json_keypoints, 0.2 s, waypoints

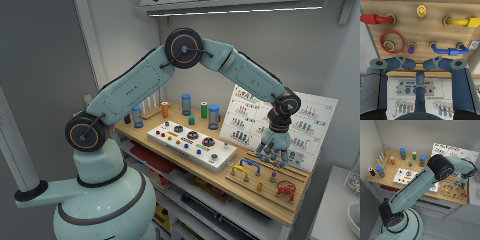R -68 -610 79, 2 -2 -100, 97 23 2, 16, tips 0 -18 132, 13 7 132, -14 8 132. Base. Camera -599 -226 591, 87 -9 -48, -13 -99 -5
{"arm": {"points": [-71.1, -607.1, 198.5, -86.1, -613.8, 78.2, -50.6, -605.6, 78.8], "thumb": [0.0, -18.1, 132.1], "index": [12.9, 7.2, 132.0], "middle": [-13.5, 8.1, 131.6]}, "base": [0.0, 0.0, 0.000]}

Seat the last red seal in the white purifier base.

{"arm": {"points": [-113.9, -640.7, 189.2, -131.2, -647.3, 69.2, -95.0, -638.8, 69.2], "thumb": [0.0, -17.3, 133.0], "index": [14.6, 8.3, 133.0], "middle": [-14.5, 9.0, 132.5]}, "base": [-0.2, -0.1, 0.000]}
